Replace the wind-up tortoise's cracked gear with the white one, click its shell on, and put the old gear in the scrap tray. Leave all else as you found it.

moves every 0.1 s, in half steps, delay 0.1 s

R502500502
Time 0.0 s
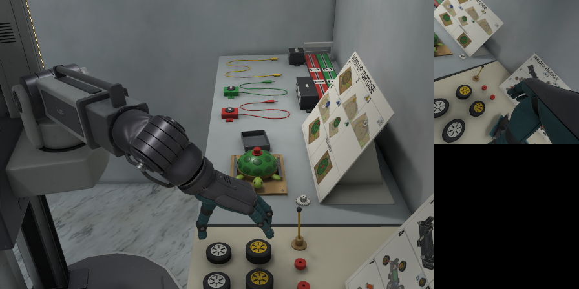C531 R500637401501600500599499516093t515490622i521603619m504605623r487605619l472601598e458591413

Rm500499500
Ri498500500m500485501r500493502l500498501
Ri496500500m500461494r500464501l501481507
Ri495500500m501443477r501442485l504457503
Rm502450466r503440464l509440482
Rm502472471r504463462l509453467
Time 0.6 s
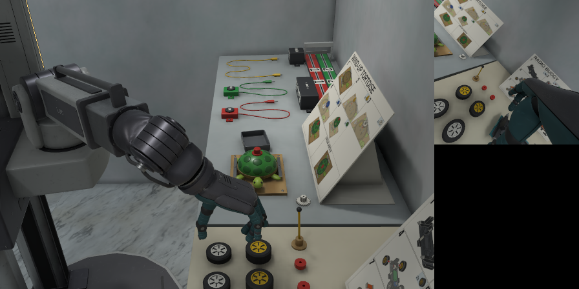C531 R500637401501600500599499516074t515490622i517603619m505554610r487556614l474569605e458591413

Rm501490485r503485473
Rm501497494r501497492l502495488
Rr500499497l502499498
Rr500500498l501499497 B495500500
Rl501499498 B483500500
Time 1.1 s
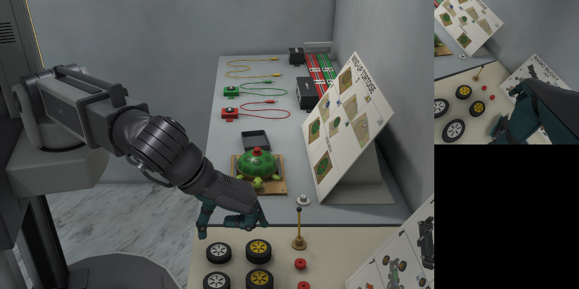C531 R500637401501600500599499516065t515490622i516603619m507536587r491532582l481533574e458591413

Rl501500498 B468500500
Rr500500498l501500499 B455500500
B447500500
B447501500
B453501500
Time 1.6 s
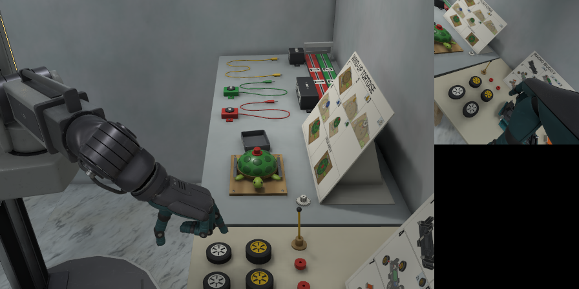C531 R478637398501600500599499516065t515490622i516603619m507536587r491532579l482532571e440591410

B463500500
B479500500
R506502501
hold
hold
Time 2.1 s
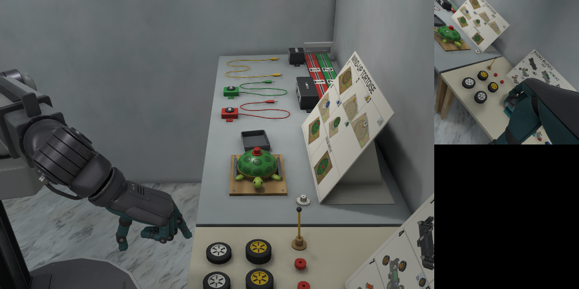C531 R466637396501600500599499516065t515490622i516603619m507536587r491532579l482532571e424591408

hold
R508500521500502500500t500502500i500499500
R524502546t500505500i499496501
R536502574500504500500t500508500i499493502
R543502589500506500500t500510500i500491503
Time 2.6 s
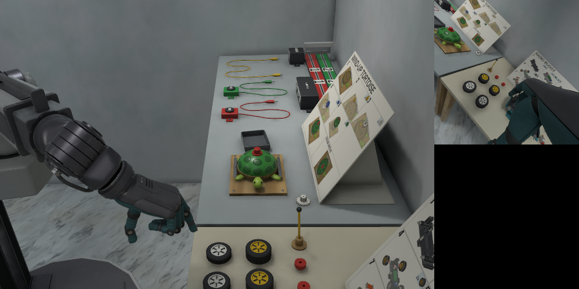C531 R469637403500600500599500515060t515494622i515601619m507536587r491532579l482532571e426591413

R547504599500506500500t500511500
R551504600500504500500t500511500i500493502
R553504599500506500500t500511500i500492501
R557504598500506500500t500509500i500491501
R556504595502506500500t500507500i500490501
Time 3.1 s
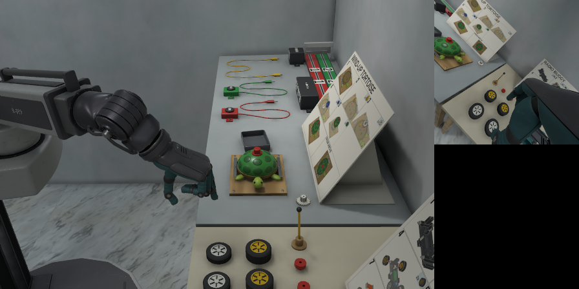C531 R482638430500600499600500509036t515510622i515587622m507536587r491532579l482532571e434592437

R559504596502506498500i500490501
R559504596502506498500t500504500i500489500
R557504598500506500500t500504500i500491500
R551504600500508500500t500506500
R548504602t500507500
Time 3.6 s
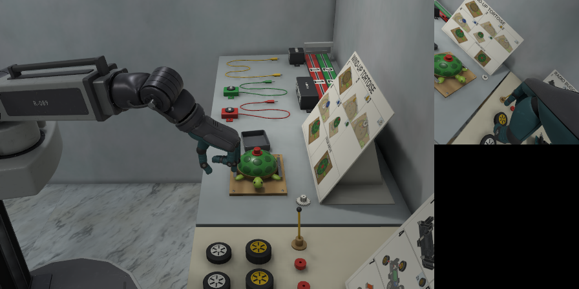C531 R497639456500600499600500503021t515518622i516572623m507536587r491532579l482532571e445593459

R544504603502506498500t500502499i500492499m500500499r500499498l500500499
R540504604502506500500t502520494i503476494m500499497r500499496l501499497
R538502604502506500500t500502500i500501500m499500500r500500499l501500500
R536504605
R536506603500504500500i498514502m500501502l500501502
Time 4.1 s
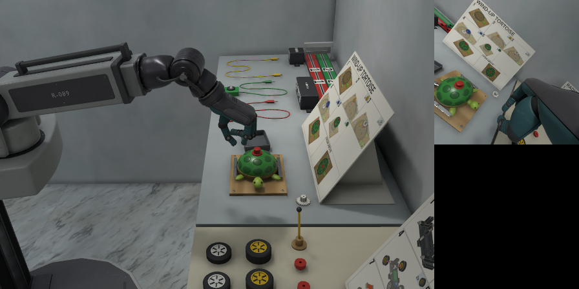C531 R507640485500600500600500497003t516530620i516561622m506536586r492531577l482532570e454594483

R538510603500504500500
R539518600
R539526590
R529532563502500498500
R517532535
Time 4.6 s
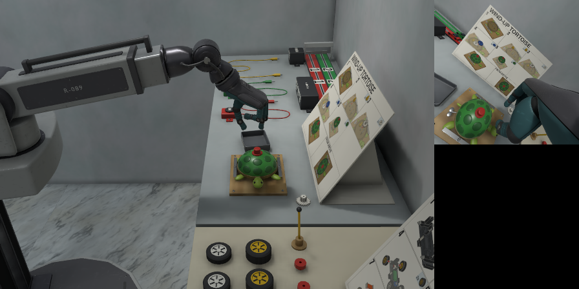C531 R517645512500600499600500495014t515525622i515570623m506537587r491532578l482532571e463597506

R507522515502500500500
hold
hold
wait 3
R504502497
hold
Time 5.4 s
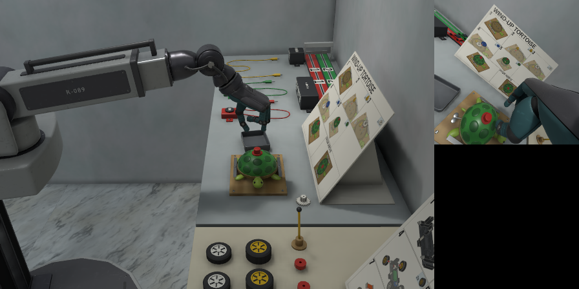C531 R518649515500600500600500495014t515525622i515570623m506537587r491532578l482532571e465601510

hold
hold
R502522502
R505546505
R506562507
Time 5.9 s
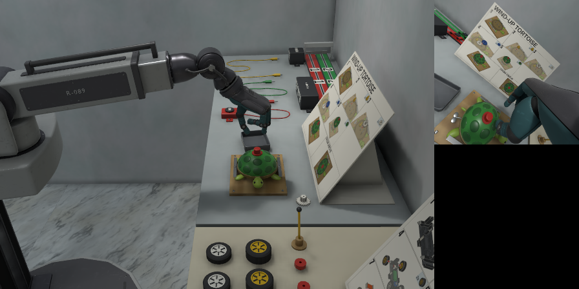C531 R518652515500600500600500495014t515525622i515570623m506537587r491532578l482532571e465602510

R504566507t500502500i500501500
R503554504t500506500i500498500
R502538500
R502520498t500505500
Rt500504500i500497500
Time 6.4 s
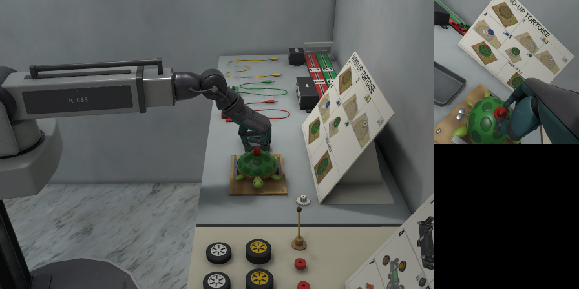C531 R519666516500600500600500495008t515530622i515569623m506537587r491532578l482532571e466614511

R500502500t500504500
Rt500504500i500497500
Rt500504500i501496500
Rt500499500i501495500
Rt501507497i501492499m500500499l501500500
Rt503524489i504476493m500498496r500499496l501499497
Rt506537479i507462484l502499496
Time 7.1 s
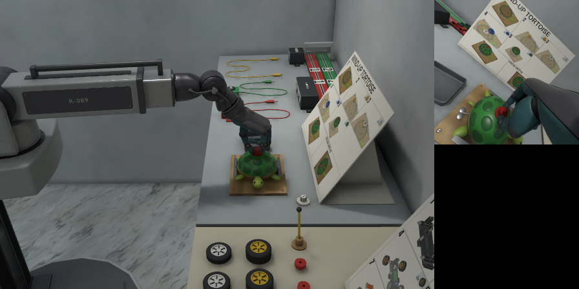C531 R519666516500600500600500495001t515534622i516564623m506537587r491532578l482532570e466615511

Rt506540475i507458479m500498496r500499496
R502498500t507540475i507458478m500498496r500499496l502500496
R502496498m500498496r500499496l501499496
R502492498t508540475m500499496r500499496l501499496
R502484498m500499496r500499496l501499496
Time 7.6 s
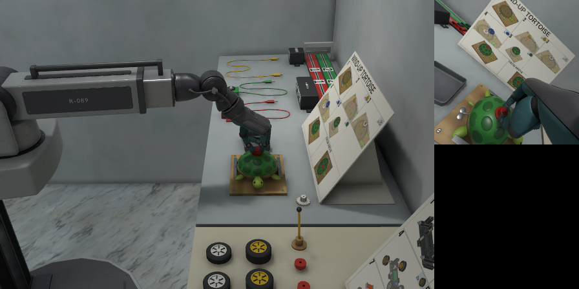C531 R519666516500600500600500495000t514535622i516563622m506533581r492530573l483531564e466615511

R500476498t508541474m500499496r500499496l501500496
R500470498m501499496r500499496
R502472500m501499496r500499496l501500498
R502474500m500500496r500500496l500501498
R500476500
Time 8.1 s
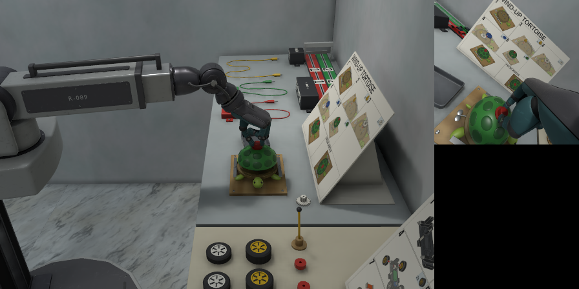C531 R519660516500600500600500495000t515535622i516562622m507532574r492528567l483530558e466609511

R500484500
Rm500500498r500500497
hold
hold
R501482485t502516494i504477493r500500499
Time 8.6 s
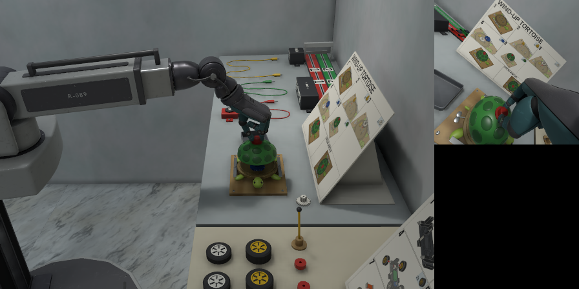C531 R519657516500600500600500495000t515535622i516562622m507532571r492529564l483531557e466607511

R497466468t499500500i499500500m500500501r500500501
R493464438t500501500i499500500
R489468408
R488474392i499499500
R488484390t501506498i499495499m499504515r499503512l499501513
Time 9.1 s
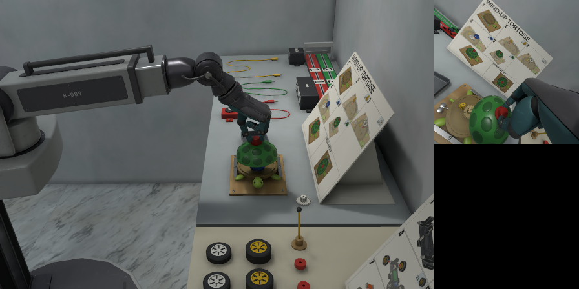C531 R517649500501600500600499495000t514533623i517564623m507532571r492529565l483531557e464602501

R487508397500502502500t501510497i500491498m500503511r499502509l500501510
R488532402m500501503r499501502l501500504
R492566422m500499496r500499496l501500497
R495590448m500499496l501500496
R497590474m500499496r500499496l501500497
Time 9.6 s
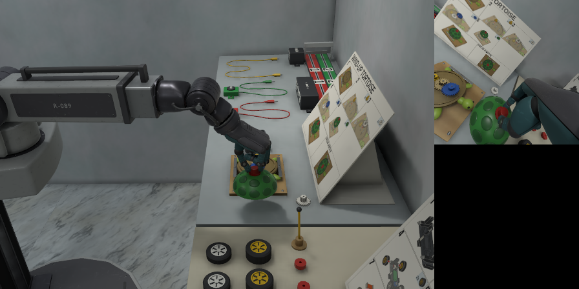C531 R514658476500600501600500494000t514534622i516564622m506534579r492530571l483531563e462606479

R500576488500500500500m500499496r500499496l501500497
R501554496
R502530500t500507498i501493499m500500498
R500512502t500502500i500498500m500500501r500500501l500500501
Rt500499500i500501500
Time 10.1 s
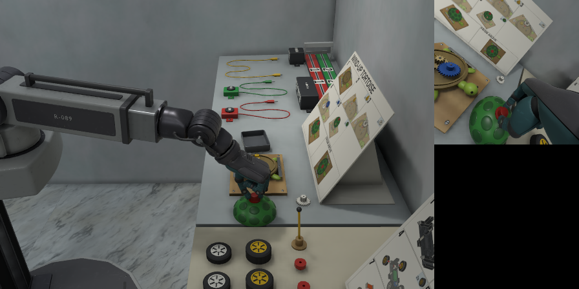C531 R514673473500600501600500494000t514534622i515564622m507533574r492529568l483531560e462620476

R502500500
Rt500499500i500501500
Rt500499500i500501500
Rt501497500i500503500
Rt501492499i500507500m500501503r500501503l500500502
Rt501492499i500507500m500500505l499501504
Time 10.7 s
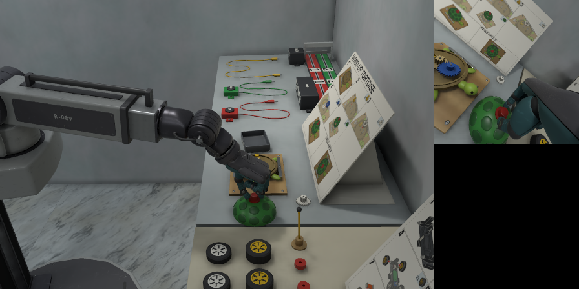C531 R514673473500600501600500494005t514530623i515567623m507533576r492529569l483531561e462621476

Rm500500506r500500504l500501508
R500490502m500501505r499501506
R501470504i499500500r499501503l500501502
R502456520t500501500i499495499m500503505r499502503l500501503
R507456554t501506499i501490499m500502502r500501500l500500502
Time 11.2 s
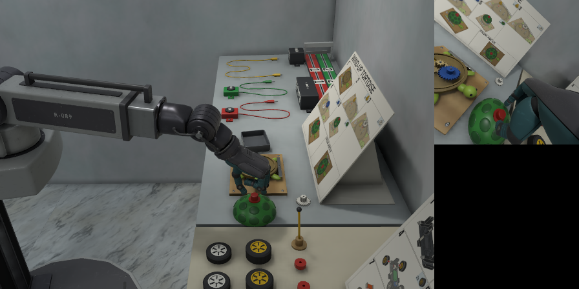C531 R514669474500600501600500494015t515523622i515572623m507534584r491530576l482532568e461618476

R511464583t500500501i500497500m500502502r500501501l500500503
R512478598498500500500t500502500
R513490602t500503500i500499500m499500500l501500500
R513496602t500502500i500501500m500500501l501501501
R512504585i500501500m500500501
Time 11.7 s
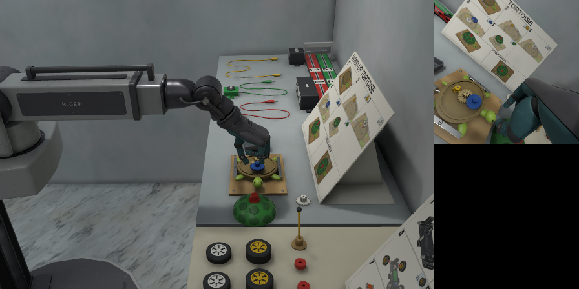C531 R516662498500600500600500494009t515527622i515566623m506536586r491532578l482532570e463612494

R508514560
R505518534
hold
R502502502
hold
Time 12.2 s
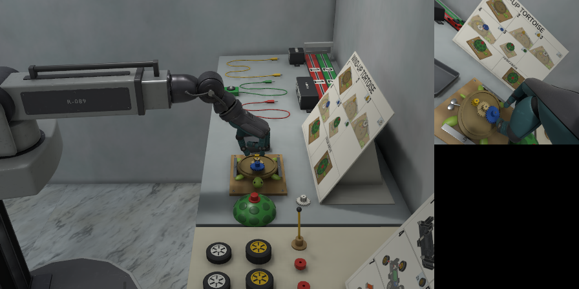C531 R517665509500600500600500494010t515527622i515568623m506537587r491532578l482532570e464613506

hold
R506522501
R509542506t500501500i500499500
R507546505t500505500i501496500
R504538501500500498500
R502522500t500504500i501496499
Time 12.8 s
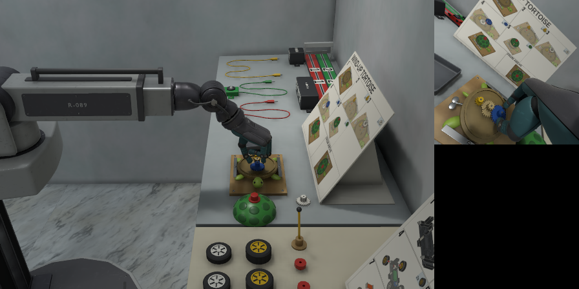C531 R518672510500600500600500494006t515530622i516566623m506537587r491532578l482532570e466619506

Rt500504500i500496499
Rt500504500i500499500
hold
Rt500502499i500503500m500499499r500499499l500500499
Rt500507498i500497499m500498496r500499496l501499497
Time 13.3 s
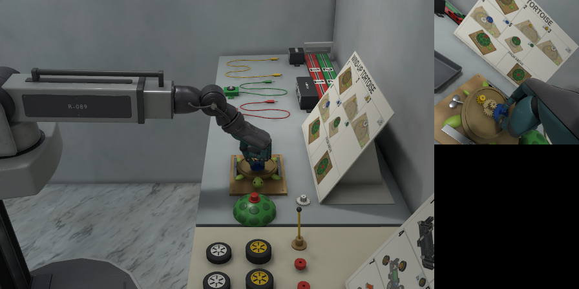C531 R518674510500600500600500494000t515535622i516563622m506537587r491532578l482532570e466621506

Rl501499496
Rm500498496r500499496l502499496
Rm500498496r500499496l502499496
R502500500t500503499i500499500m500498496r500499496l501500497
R502496500m500499497r500499496
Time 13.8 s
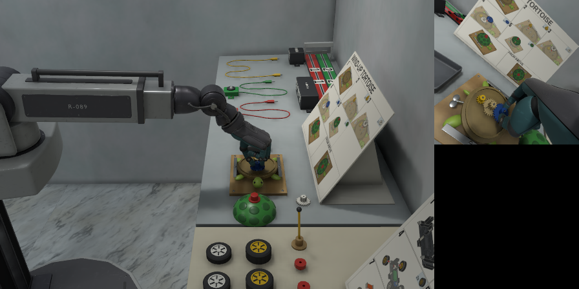C531 R518674510500600500600500494000t515537621i516563622m506534581r491530573l483531564e465621506

R502486500i500498500m500500498
R502476500
R502470500t501503499
R500470502t501504499i501497499
R495474513t501505499
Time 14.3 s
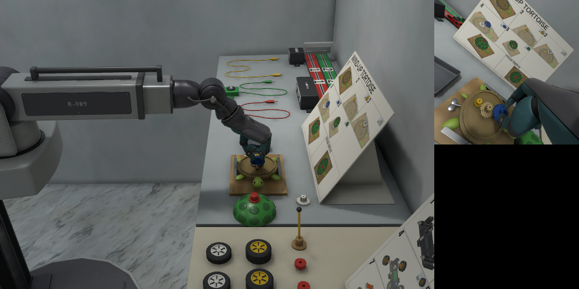C531 R518668510500600500600500494000t515537621i516563622m507533579r492530571l483531563e465616507

R488478529
R476488554t500504499
R464500575500502500500i500496499
R459506586500506500500
R459508588500508502500
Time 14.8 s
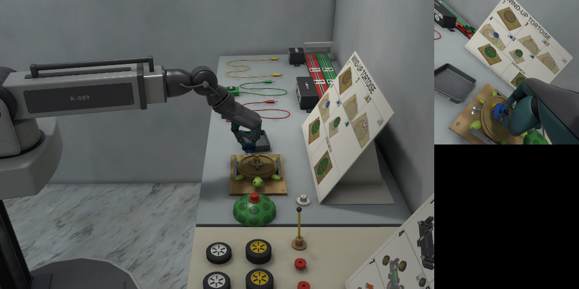C531 R510665526501600499600499492000t515538622i516563622m507533579r492530571l483531563e458614520

R459514590500508502500
R461522588502510500500
R464536581502512500500t500505499i500495500m500500499r500500498
R469552570500510502500m500500498r500500497l501500500
R479558545500508502500i501494499
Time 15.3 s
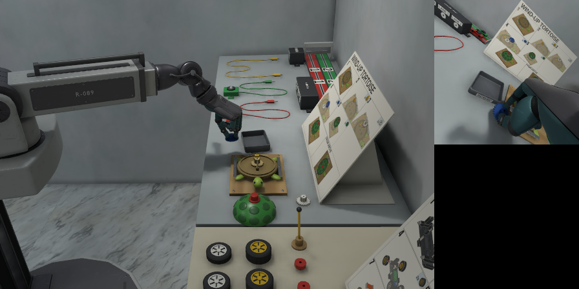C531 R500672547501600499599499484000t515538622i516563622m507533578r492530571l483531563e450618537

R489558525502508500500t501506498m500500498r500500497l501500500
R498542509i501494499
R502526500t500504498i500496499r500500498
Rt500501500i500499500m500500501r500500499
R502500498t500499500i500499500m500500501r500500501l500500501
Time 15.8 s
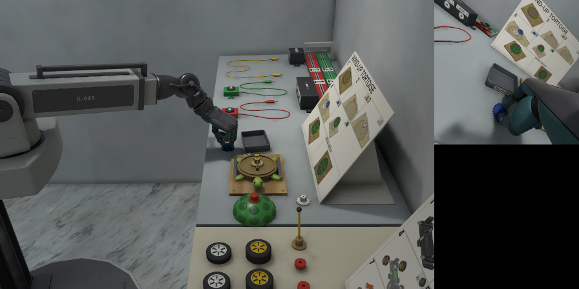C531 R498683552501600500598499479000t515539621i516563622m507533576r492530569l483531562e448628543

Ri501500500
Rt500498500i500501500
Rt500498500r500500499
Rt500496500i499503500r500500499
Rt500490500i499507500m500501503r500500502l500500502
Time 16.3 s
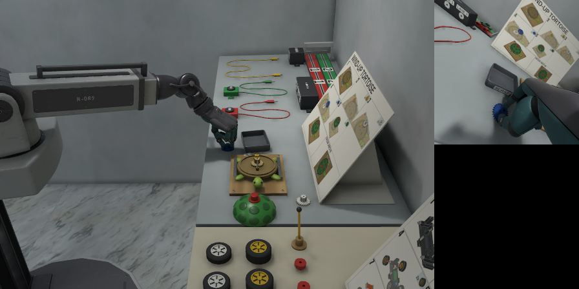C531 R498683552501600500598499479000t515536622i516565623m507533577r492530570l483531562e448628543

Rt501486500i500507500r499501503l500500504
R502498500t500491500i500504500m500502504l500500505
R502488500t500497500i500501500m500501503r500501503l500500504
R502468498i500499500m500501503r500501503l500501502
R506448489500498502500m500501503l500501502
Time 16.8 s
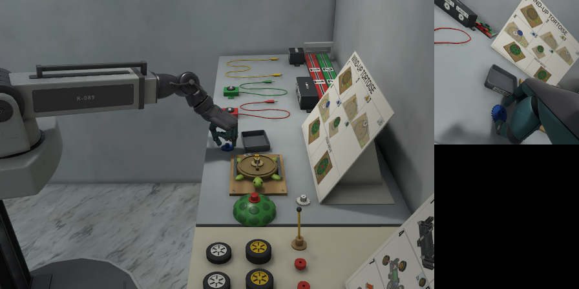C531 R498680552501600500598499479014t515524622i515571623m507535582r492531576l482531567e448626543

R515430472500494502500m500501503r500500502l500501502
R526430450500492500500t500502500i500498500m500501504l500501502
R538446429500492500500l500501502
R546468415500490500500t500501500l500501502
R549484410500488500500
